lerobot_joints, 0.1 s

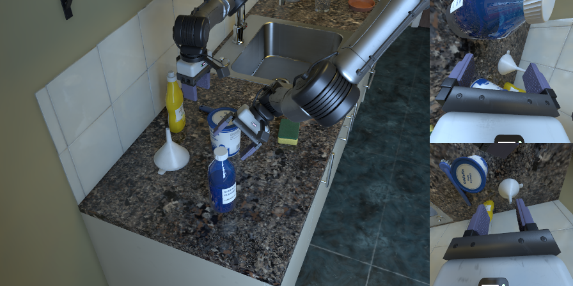R joints 44 10 -58 86 43 -102 107, 505 -17 294, 0 0 -100, 76 65 0, 52. L joints 58 20 -124 97 -3 -76 5, 443 81 162, 76 1 -65, 58 -46 67, 94. Torso joints 730. Base. Camera 736 941 980, -20 -71 -67, -95 31 -4
{"right_j1.pos": 44.2, "right_j2.pos": 10.5, "right_j3.pos": -58.3, "right_j4.pos": 86.1, "right_j5.pos": 42.5, "right_j6.pos": -102.1, "right_j7.pos": 106.8, "right_grip.pos": 56, "left_j1.pos": 58.1, "left_j2.pos": 20.1, "left_j3.pos": -123.7, "left_j4.pos": 97.3, "left_j5.pos": -3.3, "left_j6.pos": -76.2, "left_j7.pos": 5.1, "left_grip.pos": 100, "t1.pos": 730.2, "forward.pos": 0.0, "left.pos": 0.0, "turn_left.pos": 0.0}

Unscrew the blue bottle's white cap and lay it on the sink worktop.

{"right_j1.pos": 44.7, "right_j2.pos": 5.7, "right_j3.pos": -58.8, "right_j4.pos": 80.0, "right_j5.pos": 40.3, "right_j6.pos": -100.0, "right_j7.pos": 109.6, "right_grip.pos": 56, "left_j1.pos": 55.5, "left_j2.pos": 19.9, "left_j3.pos": -125.6, "left_j4.pos": 95.9, "left_j5.pos": -8.8, "left_j6.pos": -78.3, "left_j7.pos": -0.4, "left_grip.pos": 100, "t1.pos": 730.1, "forward.pos": -0.1, "left.pos": -0.3, "turn_left.pos": 0.0}
